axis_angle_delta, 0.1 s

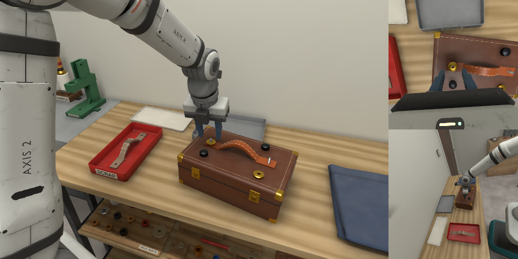R 552 -1 959, 22 0 -98, 25 -97 6, 42. Camera 58 -292 1355, 68 48 -56, 56 -83 -1

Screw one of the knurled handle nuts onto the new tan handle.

position: -1.3 -0.2 0.5; rotation: -0.20 0.38 0.90 10.0
